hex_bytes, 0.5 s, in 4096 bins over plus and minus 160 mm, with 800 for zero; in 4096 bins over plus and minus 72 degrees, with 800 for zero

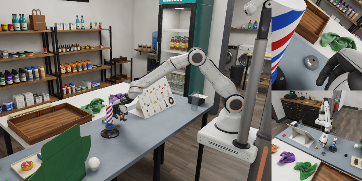R -106 672 1358, 0 100 -2, -74 1 67, 12, tips 25 43 155, 25 90 157, 9 62 106, -14 57 94, -30 56 84. Base. Camera 714, 0 32 95, 100 -1 0

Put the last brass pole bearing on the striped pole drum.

85E7FA9A98067FD7F1EB28018158068017ED800800800800800800800800800800800800800
